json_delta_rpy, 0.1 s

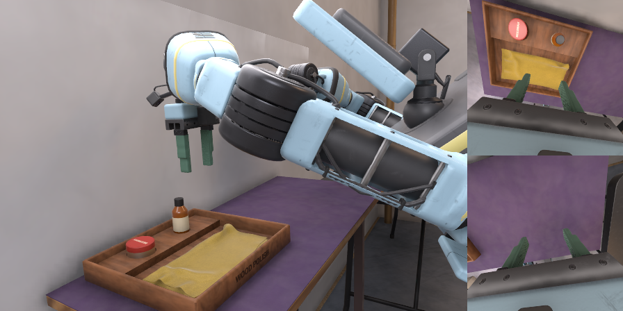R 437 -310 152, 0 0 -100, -25 -97 0, 70. L 592 102 190, -1 0 -100, -26 -97 0, 58. Base. Camera 289 733 327, 33 -93 -18, -94 -32 -6

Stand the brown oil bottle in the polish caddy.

{"done": true}
